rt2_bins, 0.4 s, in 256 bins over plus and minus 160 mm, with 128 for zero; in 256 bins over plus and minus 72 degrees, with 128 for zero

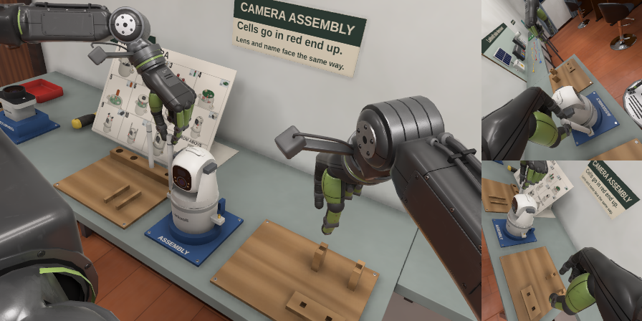R 437 -159 237, 0 -1 -100, 68 73 0, 24, tips 15 20 125, 15 74 126, 6 44 74, -10 41 66, -21 39 59. L 424 202 205, -1 0 -100, -25 97 0, 1, tips 17 -35 124, 16 -57 125, 7 -45 63, -10 -43 56, -22 -42 51. Base. Camera 26 -361 608, 61 56 -55, 71 -70 7

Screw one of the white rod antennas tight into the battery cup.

0 128 128 128 128 128 128 191 128 128 128 128 128 128 128 128 128 128 128 128 128 128 128 128 127 128 127 128 48 255 128 128 128 128 128 128 128 128 128 128 128 128 128 128 128 128 128 128
